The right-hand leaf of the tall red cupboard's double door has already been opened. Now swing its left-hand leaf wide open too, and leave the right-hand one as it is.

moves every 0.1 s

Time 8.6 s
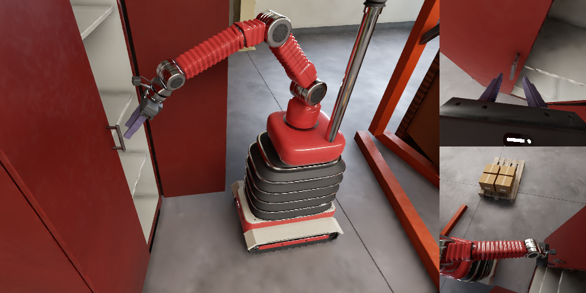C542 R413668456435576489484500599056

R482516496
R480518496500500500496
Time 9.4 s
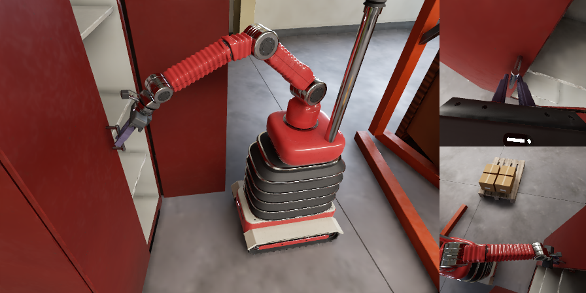C542 R403678454435576490484500599020

hold
hold
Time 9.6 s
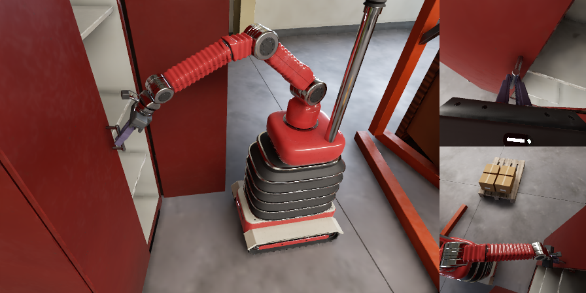C542 R403678454435575490484500599014

R503499500
R506499499
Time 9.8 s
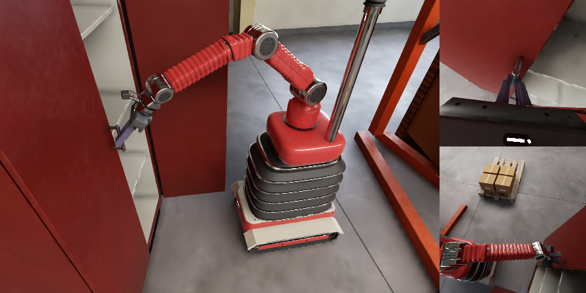C542 R403678454435575490484500599014

R511499499
R517499498
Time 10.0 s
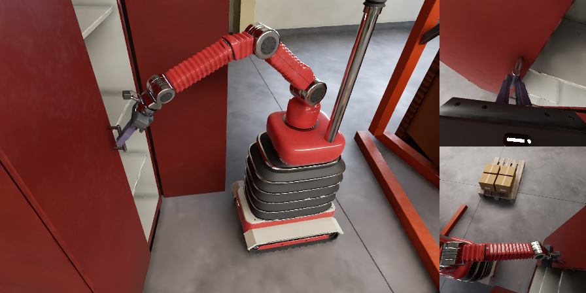C542 R405678453435575490485500599014

R524499496
R528499494500500499500
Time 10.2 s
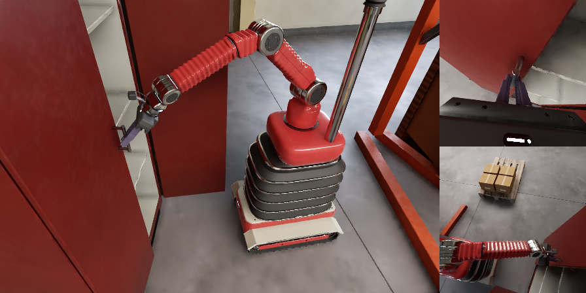C542 R410678452435575490485500599013

R535499491
R541498488500501500500
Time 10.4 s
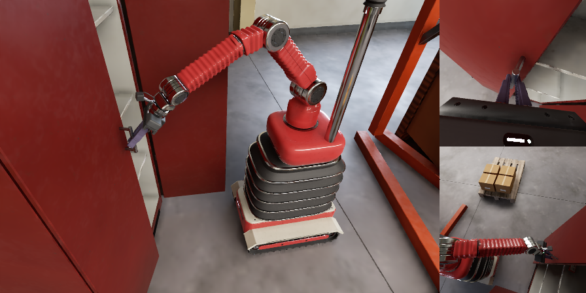C542 R417678451435575490485500599013

R548498484
R551498480
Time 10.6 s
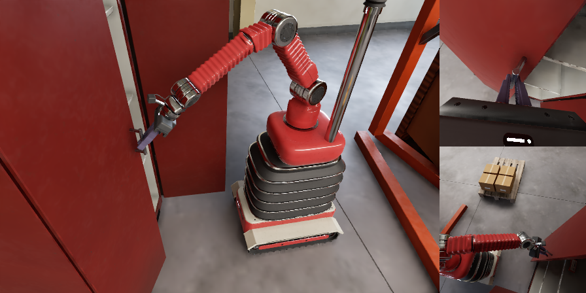C542 R428678447434575491487500599013

R552498476500501499500
R551498472
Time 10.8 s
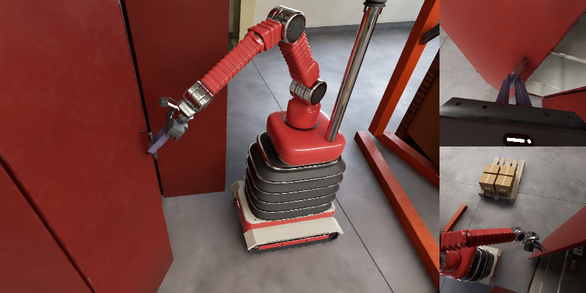C542 R439678442434575493489500599013

R549498469
R547498467500499500500
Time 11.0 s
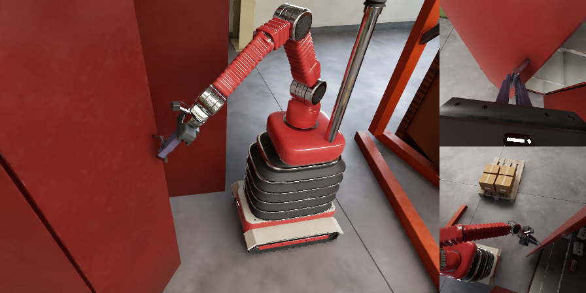C542 R449678436434575493489500599014

R545498464
R543499461500499500500
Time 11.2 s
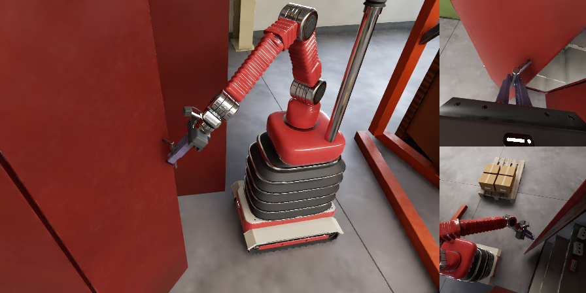C542 R458678429434575493489500599014

R540499459500500500500
R538499457
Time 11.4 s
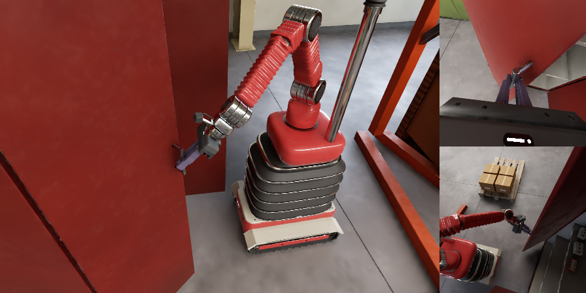C542 R466678420433574494491500600014

R535499454500499500500
R533499453500500500500
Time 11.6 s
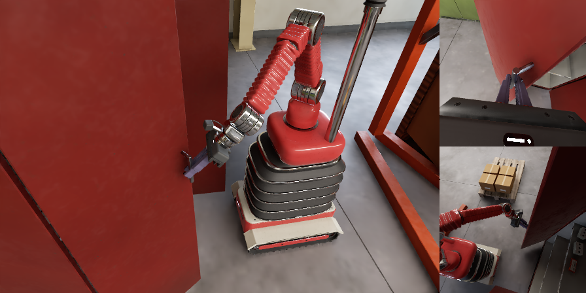C542 R474678411433574494491500600014

R530499451500500501500
R527499450500500501500
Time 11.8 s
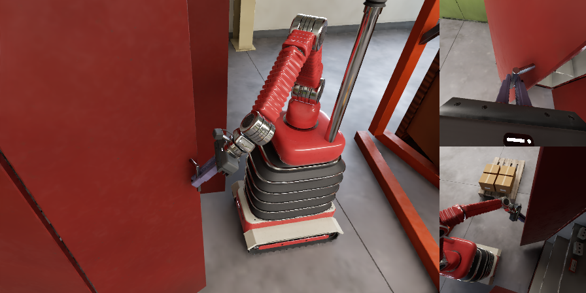C542 R480678401432573494491500600013

R524499448
R521499448500500501500
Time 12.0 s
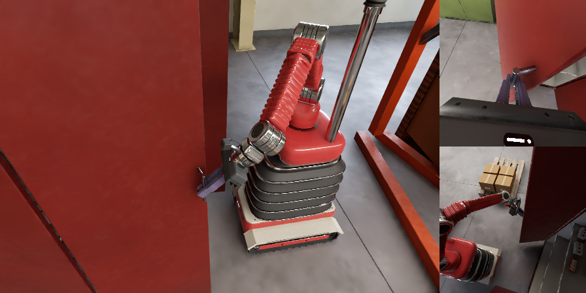C542 R485678390432574494492500600013

R517499450500501501500
R514499452500500501500
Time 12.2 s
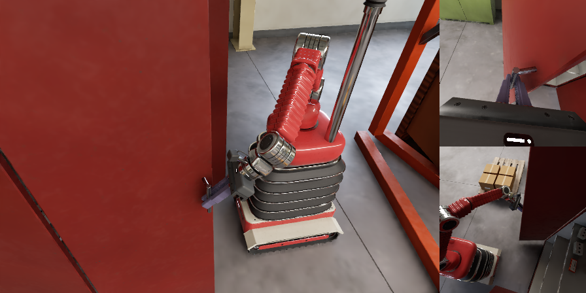C542 R489678379432573496494500600013

R510499458
R507499464500498501500
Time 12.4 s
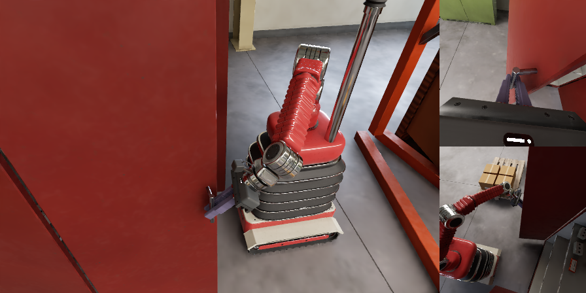C542 R491678371431573496494500600014

R504499472500499501500
R503499478
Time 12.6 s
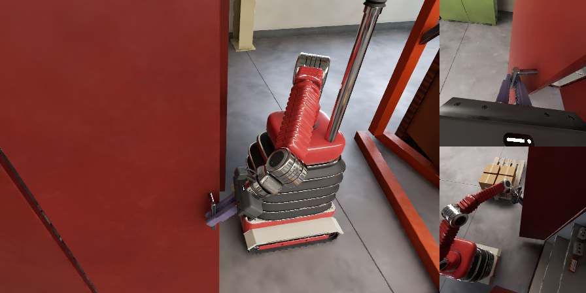C542 R492678366431572496494500600014

R501499484
R501499489
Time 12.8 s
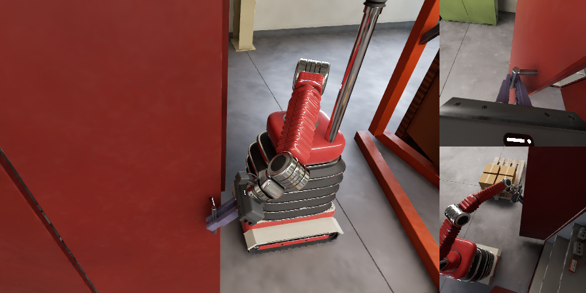C542 R492678362431572496494500600014

hold
hold
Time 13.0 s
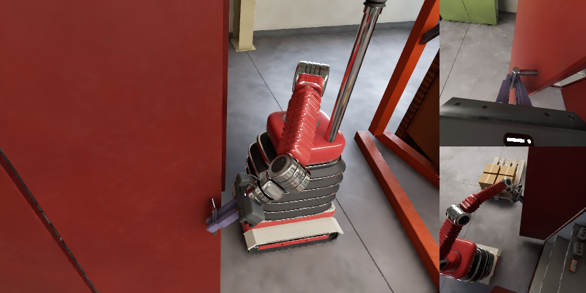C542 R492678362431572496494500600014

hold
hold
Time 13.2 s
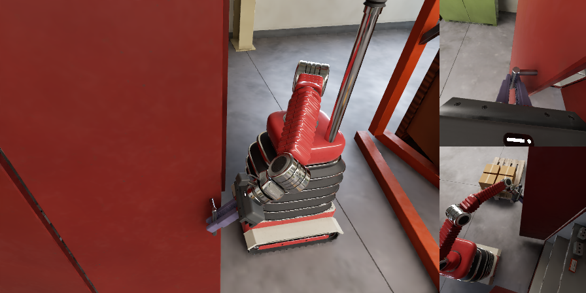C542 R492678362431572496494500600014

R500499499500499500512
hold
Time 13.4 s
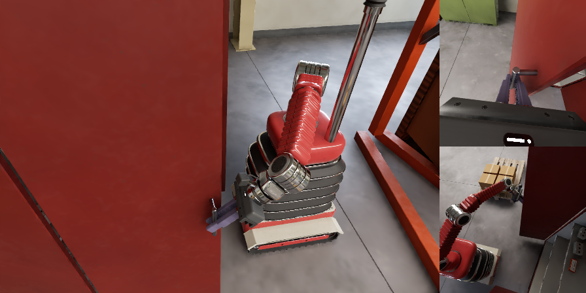C542 R492678362431572496494500600014

hold
hold
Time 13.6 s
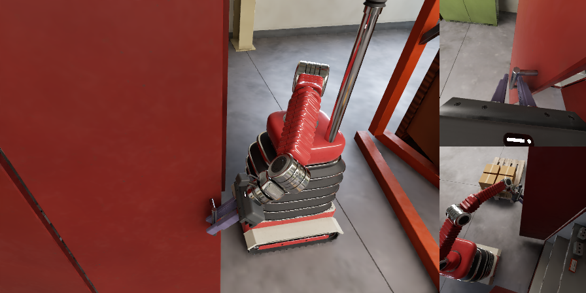C542 R492678362431572496494500600026

hold
R505499500
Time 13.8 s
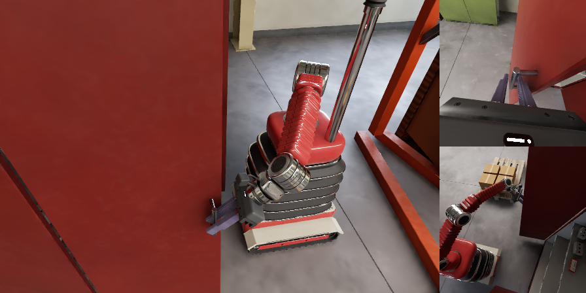C542 R492678362431572495493500600026

R512499501
R522498501
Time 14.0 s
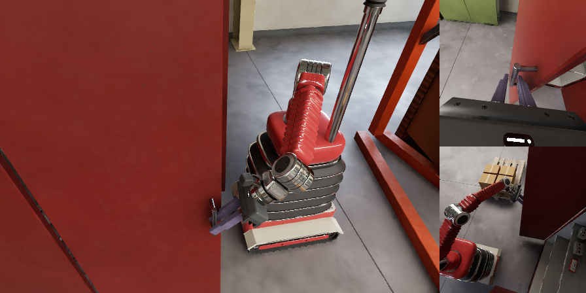C542 R495678362431572495493500600026

R530498503
R537498506500496501500
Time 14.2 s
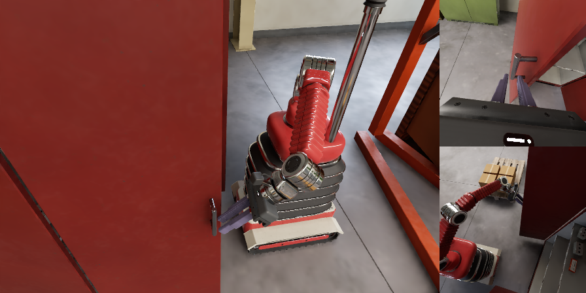C542 R502678362431572495492500600026

R538499509500491501500
R528498514499487501500
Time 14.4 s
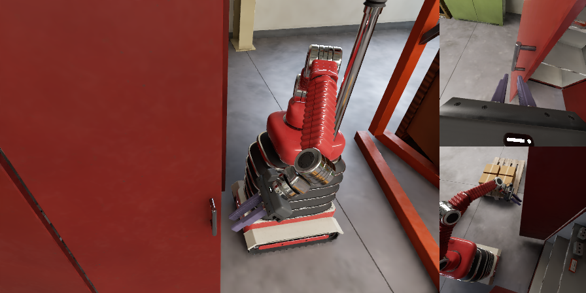C542 R510678364430571489484500599026

R514498521499485501500
R499498530500486501500
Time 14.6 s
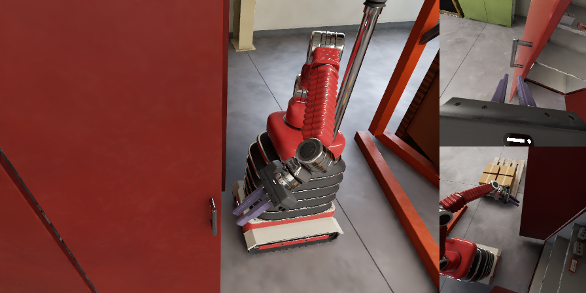C542 R512677369431570480473501596026

R489499536500487501500
R484499538500487501500
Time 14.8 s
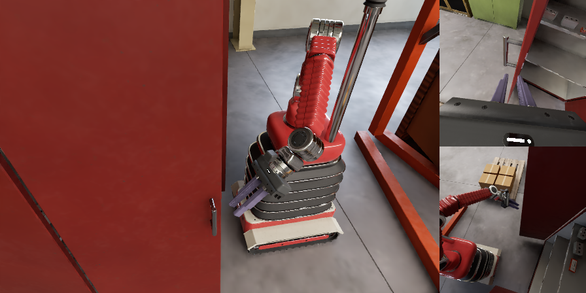C542 R509678377433569474464500593026

R481498536499487501500
R475498530499487502500
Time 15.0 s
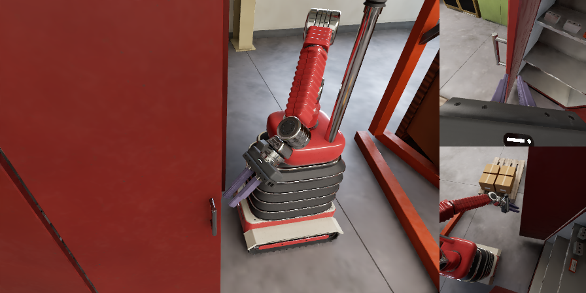C542 R505677385435568466455501589026

R469498521500488502500
R466499508500491501500
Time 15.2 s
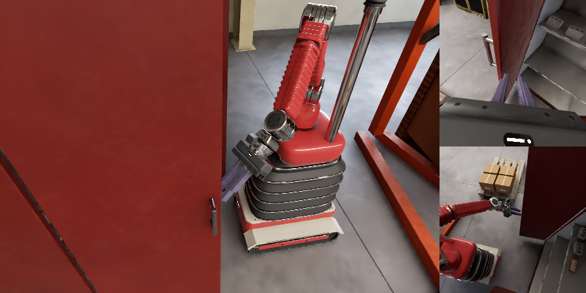C542 R498677389437567461447500585026

R467499495500495500500
R474499488500498500500
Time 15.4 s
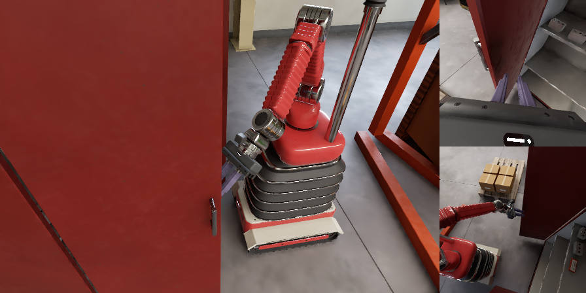C542 R491677387438567459445500583026

R482498486
R491499487
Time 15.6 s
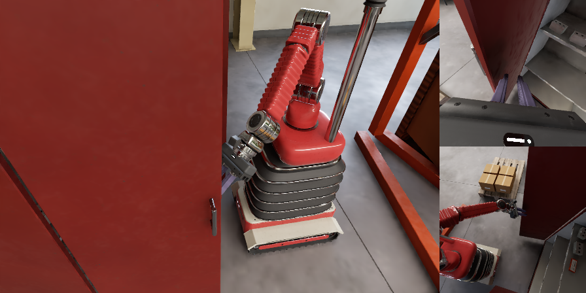C542 R488677384438567459444500583026

R497499487
R500498486
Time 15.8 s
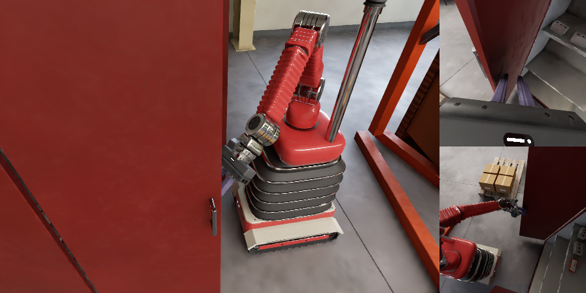C542 R487677381438567459445500583025

R500498483
R501499477
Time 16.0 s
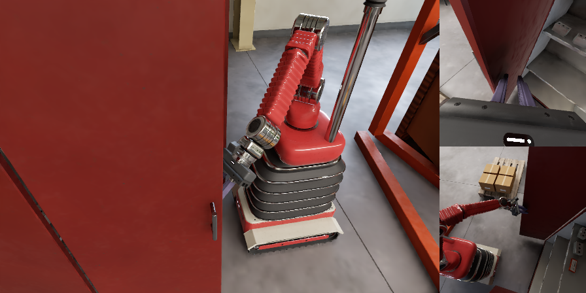C542 R487677377438567459445500583026

R503499473500501500500
R505499468
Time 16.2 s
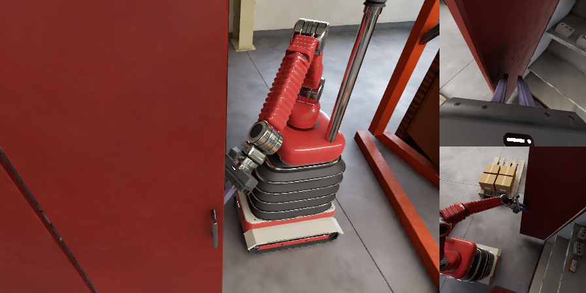C542 R488677371438567460445500584026

R504499465500501500500
R503499464499501501500
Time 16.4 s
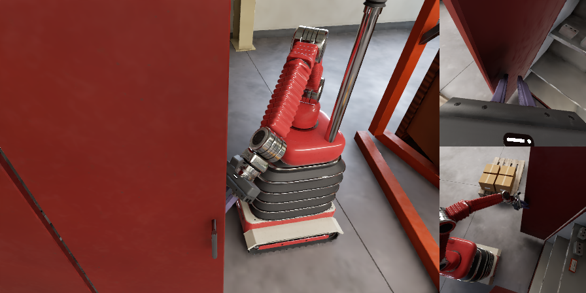C542 R489677363438567460446500584026

R503499465499501501500
R501499467500501500500
